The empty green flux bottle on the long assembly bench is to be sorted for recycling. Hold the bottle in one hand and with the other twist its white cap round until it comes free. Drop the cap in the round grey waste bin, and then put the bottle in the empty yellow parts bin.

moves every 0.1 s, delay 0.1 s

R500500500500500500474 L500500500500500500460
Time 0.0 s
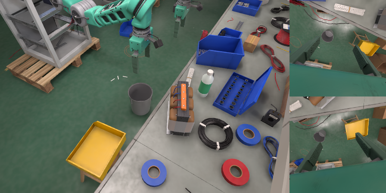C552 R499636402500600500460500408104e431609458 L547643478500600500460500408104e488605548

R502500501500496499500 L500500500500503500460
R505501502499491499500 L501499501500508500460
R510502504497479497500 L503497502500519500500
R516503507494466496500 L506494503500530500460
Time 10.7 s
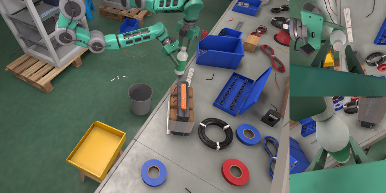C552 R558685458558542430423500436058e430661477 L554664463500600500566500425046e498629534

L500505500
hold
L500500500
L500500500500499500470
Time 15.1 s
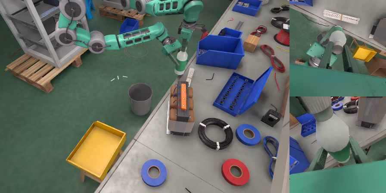C552 R558685458558542430423500436058e430662477 L554664462500600500465500406028e499632533

hold
L500498500
L500495500
L500491501
R499500500 L499490504500501500500
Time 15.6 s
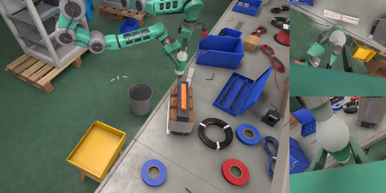C552 R558685458558542430423500436058e430662477 L554662462500600500464500407028e499631532

R494500498500501500500 L498495513501504499500
R487500495500503500500e496501499 L496503524501508499500e489500519
R473500489500506500500 L494513537501512499500
R461501483500509500500 L492521546501515499500
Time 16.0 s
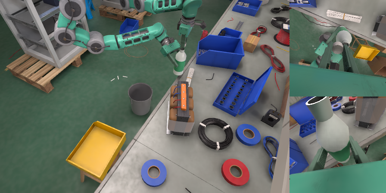C552 R553685456555542428421500439058e427662476 L553662471502600500455501410028e495632539

R450505477500511500500 L490529549502516498500
R447508473500513500500 L487534545503517498500
R446513468500515500500e481499495 L485540538503518498500e475534533
R448518466500515500500e472495494 L482546530502518499500e476537529
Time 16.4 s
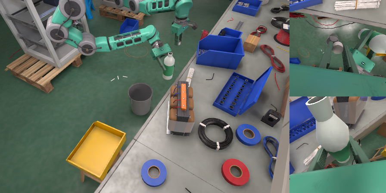C552 R533688445543543421412501453058e414662472 L548675488505600501436504423028e485643554

R449523464499514500500e482495496 L480551525502518499500e475538528
R449524464499514500500 L478553521502517499500
R450525465499514500500 L477555519503517498500
R450525464500514500500 L478555519503518498500
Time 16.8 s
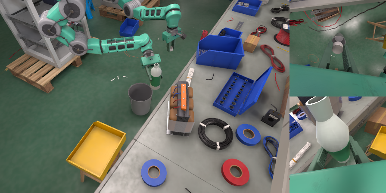C552 R514698431527543414405500470058e403661471 L539695497507600502420507441028e475657565

R451526464500514500500 L477555519503518499500
R451526465500514500500e489499502 L477554519502517499500e476517529
R451526466500514500500 L478553519502517499500
R450526466500514500500 L478554519502517498500
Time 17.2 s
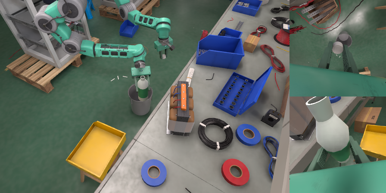C552 R495707416510543410401501489058e396660472 L530717504510599504408510462028e465665576

R450526467500513501500 L478554519502517498500
R451525466499514501500 L477555519502518499500
R451526466500514500500 L478554519503518499500
R451526466500514500500 L478553519503518499500
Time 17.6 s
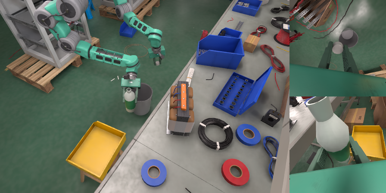C552 R475718402493543410400500507058e392661477 L521738512512599505402513486028e458670585

R451525467500513500500 L478553518503517498500e489503520
R451526467500513500500 L478554519503517499500
R452526468500513500500 L478553519503517499500
R452525467500514500500 L478553518503517499500
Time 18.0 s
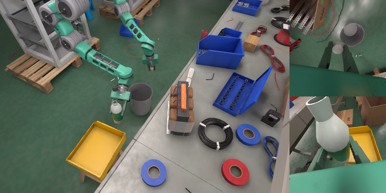C552 R457728389477543413403500525058e393663483 L512760519515599506402514510028e454671592

R451525467500514500500 L478554518503518499500
R452525468500513500500 L478553518503518499500
R452525468500513500500 L478553519503517499500
R452525468500513500500 L478553519503517499500
